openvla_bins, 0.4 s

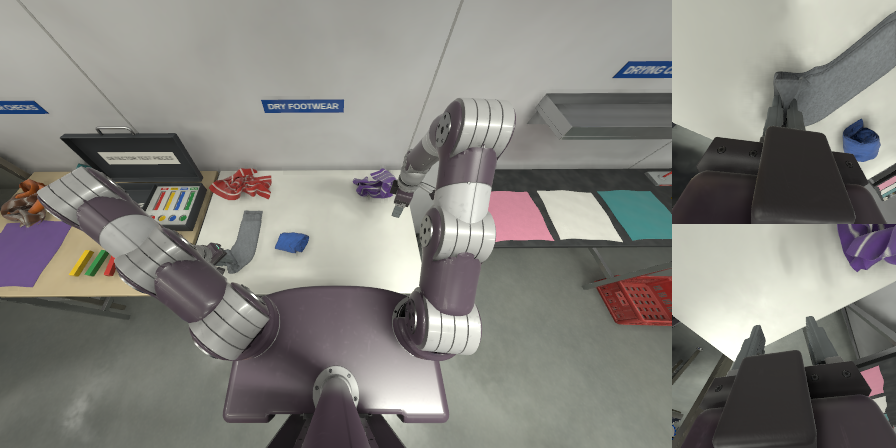R 227 -63 815, 0 49 87, 35 -82 46, 60. L -412 138 845, 15 25 96, 70 -71 8, 9. Base. Head 0 60. Camera 1688, 0 -50 -87

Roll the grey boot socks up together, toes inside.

128 128 128 128 128 128 163 129 123 122 104 98 131 11 128 128 128 128 128
